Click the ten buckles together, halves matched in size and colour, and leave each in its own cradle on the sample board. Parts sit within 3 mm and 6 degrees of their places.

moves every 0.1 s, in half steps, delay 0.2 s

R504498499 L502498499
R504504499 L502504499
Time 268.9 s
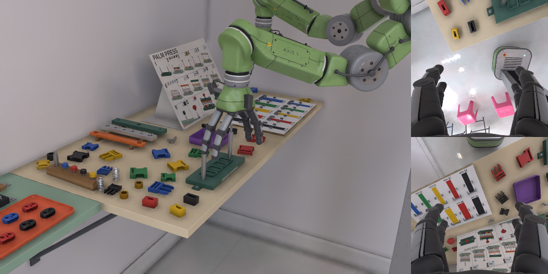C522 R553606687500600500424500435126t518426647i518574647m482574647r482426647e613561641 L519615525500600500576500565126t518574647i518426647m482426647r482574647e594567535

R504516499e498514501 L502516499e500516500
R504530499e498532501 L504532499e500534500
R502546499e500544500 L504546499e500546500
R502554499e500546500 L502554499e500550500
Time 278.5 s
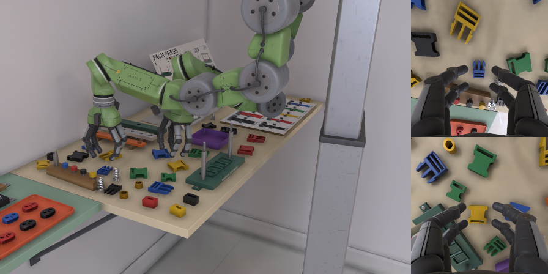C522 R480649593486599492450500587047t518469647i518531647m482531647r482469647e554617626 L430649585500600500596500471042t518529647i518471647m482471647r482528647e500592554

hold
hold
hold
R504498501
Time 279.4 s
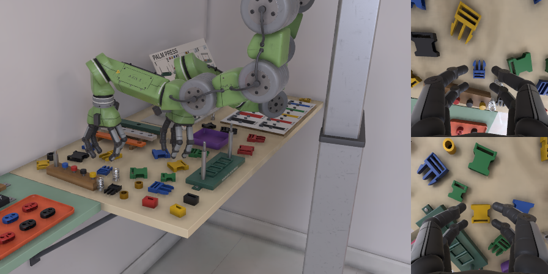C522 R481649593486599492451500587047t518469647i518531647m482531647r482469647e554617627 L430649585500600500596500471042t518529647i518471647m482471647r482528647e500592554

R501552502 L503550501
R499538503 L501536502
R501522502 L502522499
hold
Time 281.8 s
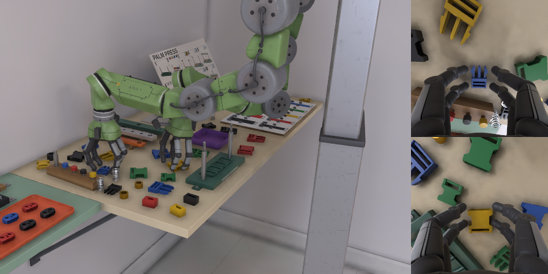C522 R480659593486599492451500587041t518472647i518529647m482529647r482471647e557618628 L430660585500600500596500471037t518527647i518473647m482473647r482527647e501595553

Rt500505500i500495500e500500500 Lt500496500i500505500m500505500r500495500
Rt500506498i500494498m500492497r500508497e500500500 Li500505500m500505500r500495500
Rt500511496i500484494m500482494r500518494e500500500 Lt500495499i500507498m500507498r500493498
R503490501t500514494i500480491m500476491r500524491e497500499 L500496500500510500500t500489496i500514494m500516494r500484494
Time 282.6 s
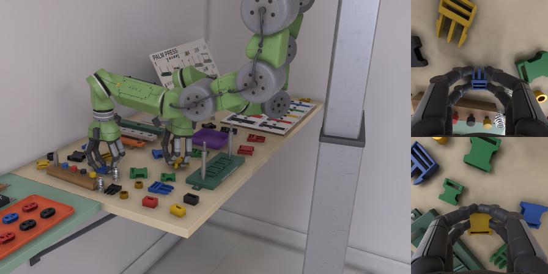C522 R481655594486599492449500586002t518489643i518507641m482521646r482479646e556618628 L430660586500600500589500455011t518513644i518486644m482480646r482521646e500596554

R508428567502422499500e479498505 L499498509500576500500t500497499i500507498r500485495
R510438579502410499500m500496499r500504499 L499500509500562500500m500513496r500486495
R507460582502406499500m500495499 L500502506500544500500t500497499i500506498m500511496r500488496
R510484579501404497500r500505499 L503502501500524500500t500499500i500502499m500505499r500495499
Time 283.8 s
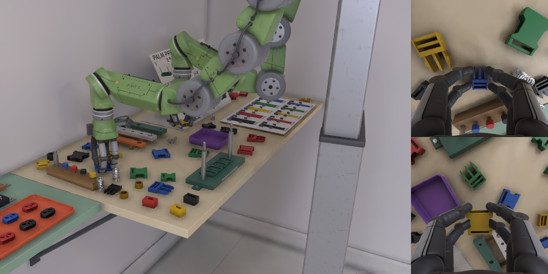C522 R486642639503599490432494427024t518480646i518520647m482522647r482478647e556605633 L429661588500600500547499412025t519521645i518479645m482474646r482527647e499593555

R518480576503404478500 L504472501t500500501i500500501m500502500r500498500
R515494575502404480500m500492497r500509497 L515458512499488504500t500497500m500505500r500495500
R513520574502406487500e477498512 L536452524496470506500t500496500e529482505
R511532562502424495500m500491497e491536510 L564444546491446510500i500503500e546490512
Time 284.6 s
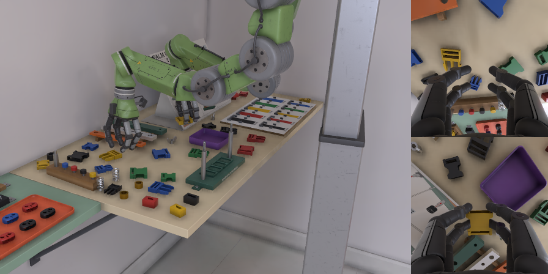C522 R490648666515599505535499406024t518480646i518520647m482522647r482478647e551605637 L445644600492599490583501444026t519522646i518480645m482479645r482522646e510586558

Rm500489497 L509492508497488499500t500501500
Rr500511497
hold
R503498497m500488497 L504496499500500500500
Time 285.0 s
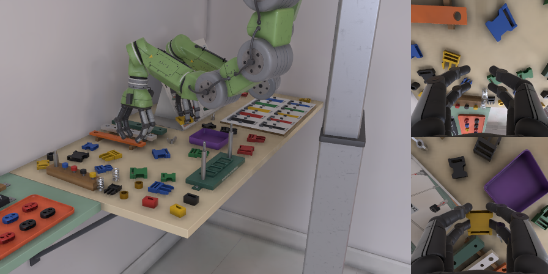C522 R490648666515599506537500407024t518480646i518520647m482522647r482478647e551605637 L449642603493599486590500456034t519525647i518475646m482475646r482525647e511590560

Rr500512497
hold
Rm500488497
hold
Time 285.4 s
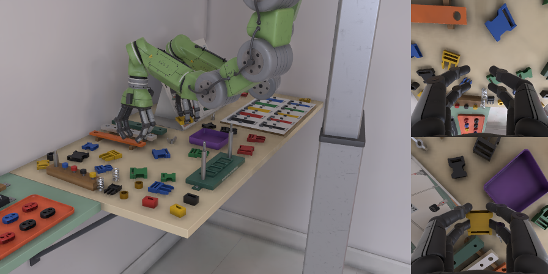C522 R490648666514599506536500407024t518480646i518520647m482521647r482478647e551606637 L449642603493599486590500456034t519525647i518475646m482475646r482525647e511590561

Rm500487496r500513496 L499500498
R499498498
L501500497
R501498497m500486496
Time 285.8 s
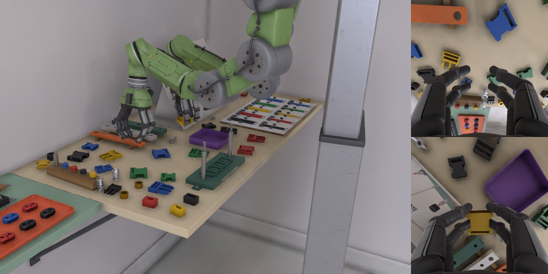C522 R490648666515599506536500407024t518480646i518520647m482521647r482479647e551605637 L449642603493599486590500456034t519525647i518475646m482475646r482525647e511590561

R501498497r500514496
Rr500514495
Rm500486495
hold
Rr500515495
Rm500485495 B500499498
B499497490
B497493477
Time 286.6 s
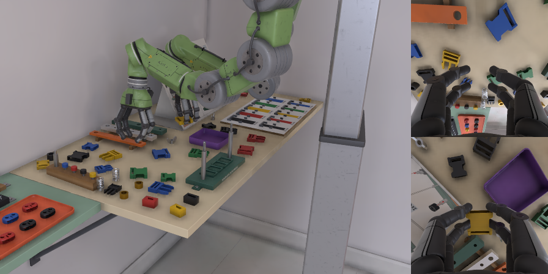C522 R490648666514599506536500407024t518480646i518520647m482521647r482479647e551605637 L449642603493599486590500456034t519525647i518475646m482475646r482525647e511590561

B495488463
Rr500516494 B494483450
Rm500484494 B493480439
B491478431
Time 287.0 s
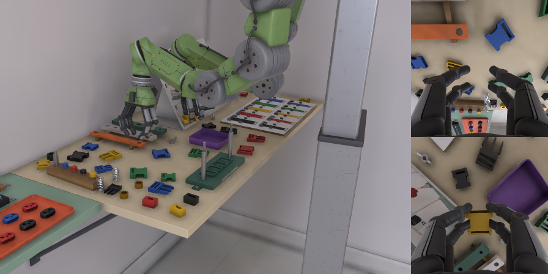C522 R499648674515599505529500404024t518480646i518520647m482521647r482479647e560605642 L453642614492599487586500449034t519525647i518475646m482475646r482525647e512590570

B490476426
B489475422
Rr500517494 B489475421
B490476424
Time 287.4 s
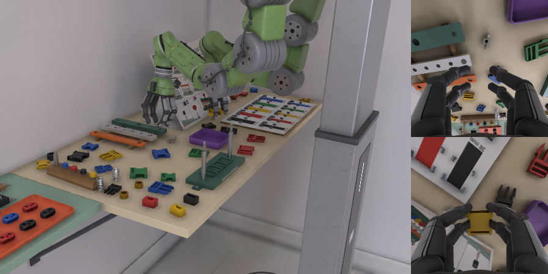C522 R527648695516599501509500400024t518480646i518520647m482521647r482479647e580605651 L470642646489599488574500432034t519525647i518475646m482475646r482525647e519590591

Rm500483494 B491478430
B492480437
B493483448
Rr500518494 B495487459
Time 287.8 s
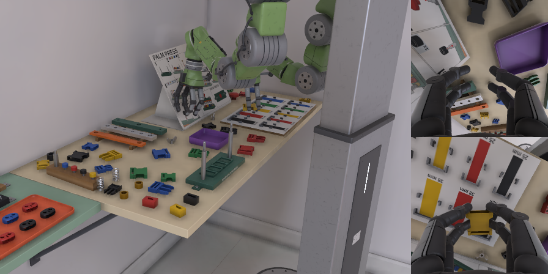C522 R560648710515599498488500401024t518480646i518520647m482521647r482479647e602605655 L494642674487599491558500418034t519525647i518475646m482475646r482525647e529590609

B497492473
Rm500483493 B499496486
Rm500482493r500518493
hold
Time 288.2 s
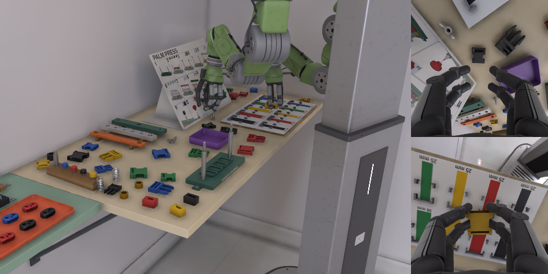C522 R577648714515599496477500403024t518480646i518520647m482521647r482479647e611605655 L508642685486599492549500413034t519525647i518475646m482475646r482525647e534590616

Rr500519493
hold
hold
R494498513500504500500t500498501i500502500m500484494r500517494 L499512496
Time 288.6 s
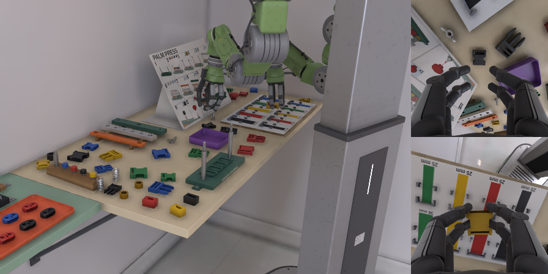C522 R577648714515599496477500403024t518480646i518520647m482521647r482479647e611605655 L507642685486599492549500413034t519525647i518475646m482475646r482525647e534590616

R481500530500510500500 L491524492500498500500
R463498553500516500500t500498500 L485532493
R450500570500522500500r500516494 L485530494500498500500
R445506580502524499500 L492520494
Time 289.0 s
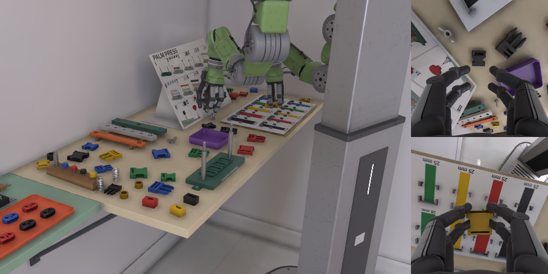C522 R575648718515599495472500404027t518478647i518521647m482521647r482479647e607604662 L506645685486599492549500413034t519525647i518475646m482475646r482525647e534591615

R449514579503524501500m500485494
R462516562503520501500
R474516541503514501500
R487510517r500515494
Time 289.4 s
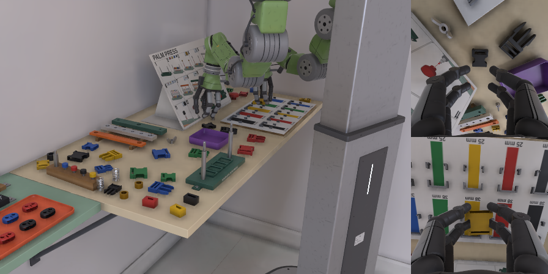C522 R564650735515599492457499410028t518478647i518522647m482521646r482479647e597596677 L505649684486599492550500413034t519525647i518475646m482475646r482525647e534592615

R497502503
hold
Rr500514494
hold
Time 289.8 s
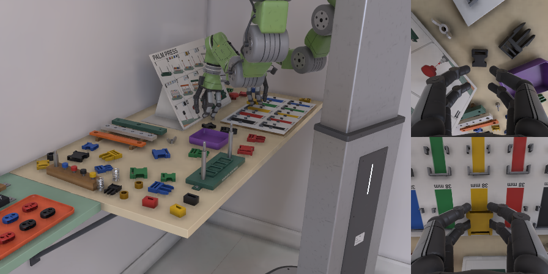C522 R561652739514599492453500412028t518478646i518522647m482521646r482479646e595595679 L505649684486599492550500413034t519525647i518475646m482475646r482525647e534592615

Rr500514495
R499506498 L499512498
R502518499500502500500m500486495 L499534498
R502524499 L499548498502500499500
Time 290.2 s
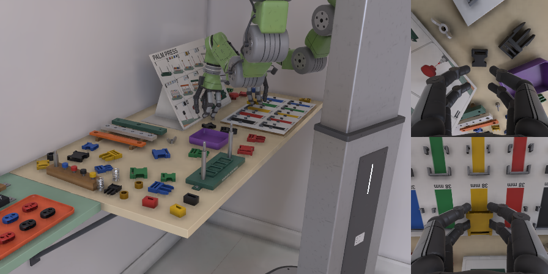C522 R561652739514599493453500412028t518478646i518522647m482521646r482479646e595595679 L505649684486599492550500413034t519525647i518475646m482475646r482525647e534592615

R498520501r500514496 L499544498
R496512499501500502500t500494500i500506500m500493496r500507497 L499532498t500494500i500504500m500504500r500495500
R497506499t500489500i500512500m500500497r500500498 L501520497
R499502498t500485500i500516500m500507498r500492499 L501510497t500494500i500504500m500504500r500495500
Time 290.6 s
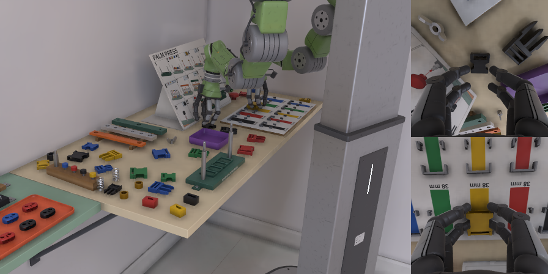C522 R561657739514599492452500412028t518477647i518522647m482521646r482479646e595594680 L505658684487599492550500413034t519525647i518475646m482475646r482525647e533593615

Rm500510500r500490500 Lt500495500i500504500m500504500r500495500
Rm500511501r500488501 Li500504500m500504500r500495500
Rm500510502r500490501 Li500504500m500504500
Ri500501500m500508502r500493501 L499492498t500490496i500513496m500512496r500488495
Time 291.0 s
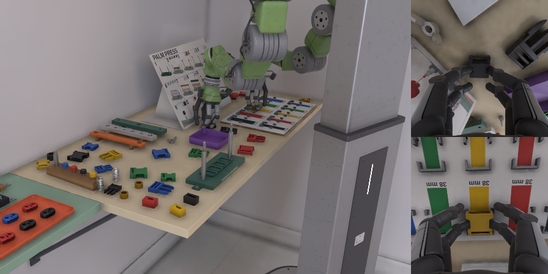C522 R561658740513599492452500412058t518462647i518537647m482529644r482471645e595594680 L505660684487599492550500413021t519517647i518480646m482480646r482519647e534594614

Rr500496501 L499478498t500482492i500524489m500522490r500477489
R501492497 L506464498500508500500
R501482497 L514454497500522500500t500488495i500518493m500507497r500493497
R507472502503504501500r500499500 L527456497500544500500t500492497i500512496m500501500r500499500
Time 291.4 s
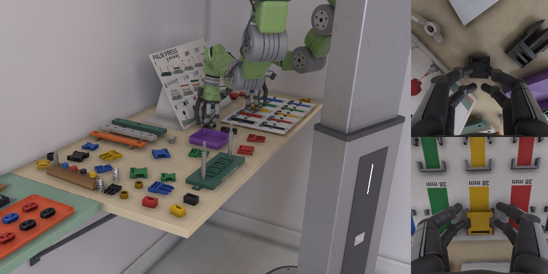C522 R561658739513599492452500412060t518462647i518538647m482538647r482463646e595594680 L505657684486599493549500413016t519515646i518482646m482493642r482505641e534593614

R515466507504510505500 L538458500500568500500t500494498i500509497m500498501r500502501
R531464517506520513500 L546470499500584500500t500496499i500507498m500496502r500504502
R545468527511530520500 L549486500500588500500t500497499i500505498m500495502r500505502
R561478536518540521500 L551498500498588501500t500498499i500503499m500494502r500506502
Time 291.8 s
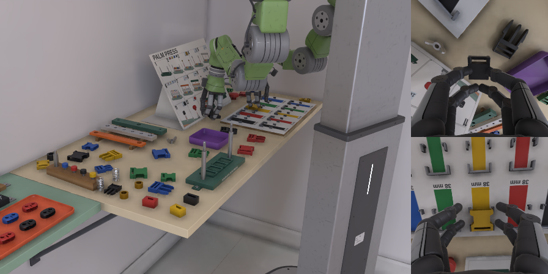C522 R562652741510599494448500415061t518462647i518538647m482538647r482462646e598596679 L511649685485599498514501401016t519515646i518483646m482492643r482506642e537594609

R572486543523548524500 L551500500498590501500t500499499i500502499m500495501r500506501
R578494547527552524500 L549498500500590500500m500496501r500504501
R578496549531554523500 L546500499500588500500t500496499i500506498m500501500r500499500
R578500547534556520500 L546500499500588500500t500492497i500511496m500507497r500493497
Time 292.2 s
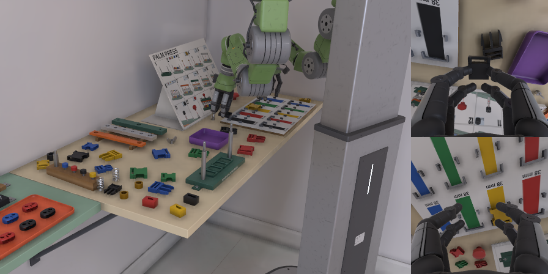C522 R575648750494600507425500434061t518462647i518538647m482538647r482462646e608600673 L521648685486599507451500413018t519516646i518482646m482486645r482513644e540597604

R577500546537556517500 L546500499500590500500t500488496i500516494m500513495r500487495e506516487
R577500546538554512500e525516449 L547498501500590500500t500490496i500515494m500510496r500490496
R575500546539554510500 L547500501500588500500t500492497i500513495m500503499r500496499e502508495
R574498551542554505500e512500460 L547498501499590498500t500494498i500510497m500499501r500501501
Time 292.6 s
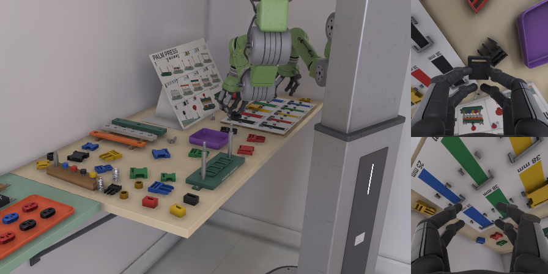C522 R592648761488593534405499469061t518461647i518538647m482538647r482462646e615605664 L531648686493599514408499460015t519514646i518482646m482493642r482506642e541599600

R573504547540556501500 L548502498499590498500t500496498i500508497m500497501r500503501e503510503
R569496548541554497500e502494480 L547496503502590499500t500497499i500506499m500496502r500504502
R565500543538550493500 L546502499500588500500t500498499i500504499m500495502r500505502e505508513
R553492539533542493500e497488503 L546496503500590500500
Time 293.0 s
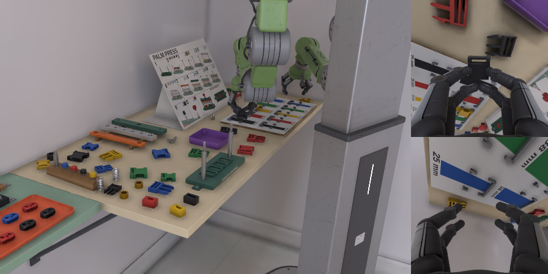C522 R608648772504580560400499508061t518461647i518538647m482538647r482462646e617607658 L542648686503599515403500523016t519515646i518482646m482491643r482507643e542599601

R539498527525532492500 L547502501500590500500r500503501e504506524
R524490519517520494500e495486510 L547494503502590499500t500497499i500505498m500499500r500501500
R510500505507510496500 L548502498500588500500t500496498i500507497m500501499r500499499e508504529
Re499490503 L547496503500588500500t500495498m500502499r500497499
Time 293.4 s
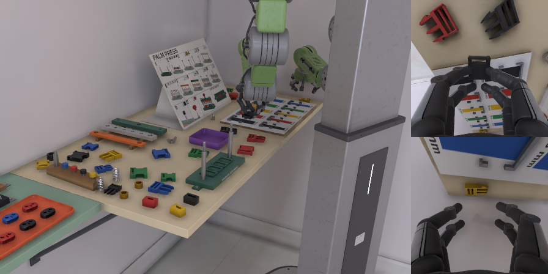C522 R619647780525566571406499534061t518461647i518538647m482538647r482462646e617607659 L552648687512599510436499577017t519515646i518482646m482487645r482512645e543599605

R498502494 L549502500498588501500t500494498i500508498m500503499r500496499e512498536
Re500490500 L548500505500590500500t500491497i500512496m500506498r500494498
R499502496500500500500 L547514501500590500500m500506498r500494498e516498535
Re501492502 L543514502501578497500t500493498m500503499r500497499
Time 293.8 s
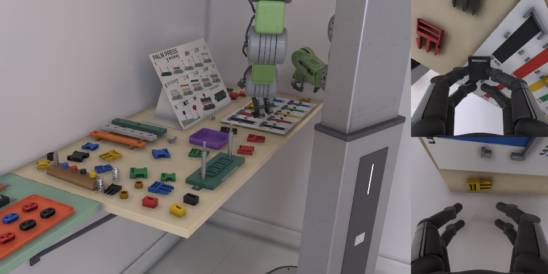C522 R620647780528564571407500537061t518461647i518538647m482538647r482462646e616606660 L562648687515599501495500600016t519515646i518482646m482489644r482509643e546597612

L531522498499556498500t500495498i500509497m500499500r500501500e513502521
Re501492502 L519512500502534499500t500496499i500507498m500497501r500504501
Lt500497499i500505499m500495502r500505502
L501498497502504499500t500498499i500503499m500495502r500506502
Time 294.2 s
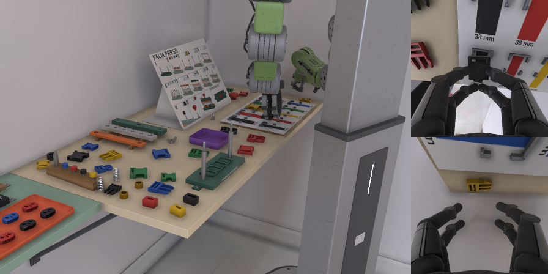C522 R620647781528564571407500537061t518461647i518538647m482538647r482462646e616606660 L570652688514599493544500590016t519515646i518483646m482491643r482507643e549596616

L499502496m500496501
hold
Lt500496498i500506497m500501499r500498499
Lt500493498i500510497m500506498r500494498
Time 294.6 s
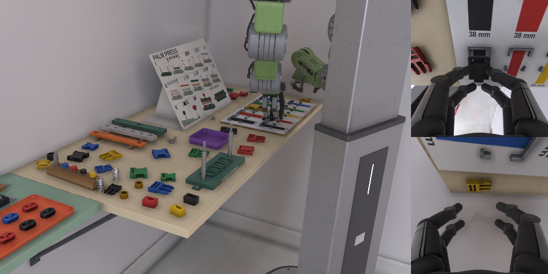C522 R620647780528564571407500537061t518461647i518538647m482538647r482462646e616605660 L571652688514599493548500588018t519516646i518482646m482486645r482512645e549596616

Lt500492497i500513496m500508497r500492497
R503498497 Lt500490497i500514495m500509497r500492497
Lt500492496i500513495m500504498r500496498
Lt500494497i500510496m500499500r500501500
